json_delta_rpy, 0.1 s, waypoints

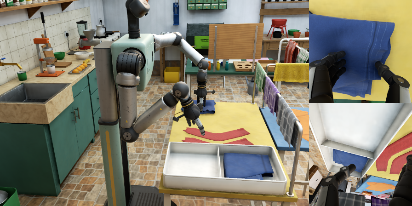R 422 -283 194, 42 2 -91, -33 94 -13, 106, tips 0 -21 144, 23 103 128, 0 103 129, -23 104 128. L 420 417 26, 0 0 -100, 0 -100 0, 72, tips 0 46 145, 23 -45 146, 0 -44 147, -23 -44 146. Base. Camera 423 -1585 869, -16 91 -37, 99 16 -4

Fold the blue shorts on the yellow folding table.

{"right": {"position": {"x": 0.0, "y": 0.3, "z": 0.1}, "thumb": {"thumb_x": 0.0, "thumb_y": -1.4, "thumb_z": 1.3}, "index": {"index_x": 0.0, "index_y": -0.8, "index_z": 0.8}, "middle": {"middle_x": 0.0, "middle_y": 2.5, "middle_z": -2.6}, "ring": {"ring_x": 0.0, "ring_y": -0.4, "ring_z": 0.5}}, "left": {"position": {"x": -0.6, "y": 22.0, "z": -2.0}, "rotation": {"roll": -0.3, "pitch": 0.5, "yaw": 0.2}, "grip": 0.59, "thumb": {"thumb_x": 0.0, "thumb_y": 0.4, "thumb_z": 0.0}, "index": {"index_x": 0.0, "index_y": -0.3, "index_z": 0.7}, "middle": {"middle_x": 0.0, "middle_y": -1.8, "middle_z": 0.3}, "ring": {"ring_x": 0.0, "ring_y": -1.2, "ring_z": 0.3}}, "base": {"forward": 0.0, "left": 0.3, "turn_left": 0.0}}
